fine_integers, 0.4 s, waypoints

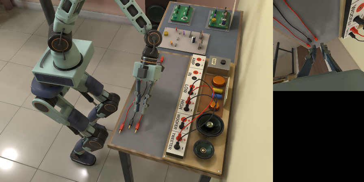R 458 -232 938, -5 -65 -76, 96 -24 15, 21. Base. Camera 630 -831 1801, -19 61 -77, 97 24 -5
45821,-23216,93757,20464,15044,-6047,2066,0,0,0

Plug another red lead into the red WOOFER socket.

45193,-25691,87980,17580,16645,-8311,2010,2,1,0
